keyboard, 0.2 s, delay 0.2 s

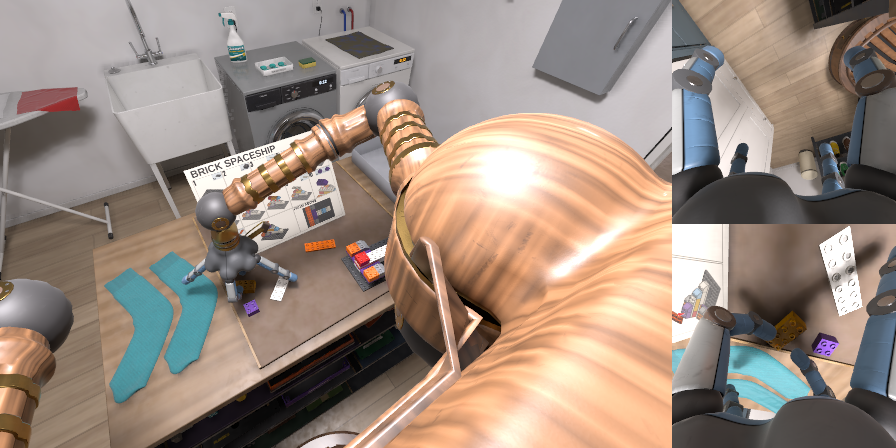R -261 759 454, -4 100 0, 6 0 -100, 36, tips 0 -28 163, 145 0 159, 0 28 163, -145 0 159. L -703 597 -107, 0 100 0, 65 0 76, 195, tips 0 110 179, 110 0 179, 0 -110 179, -110 0 179. Base. Head -50 48. Camera 1664, 0 75 66, 100 0 0

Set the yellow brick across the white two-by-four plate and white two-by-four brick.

R> f1
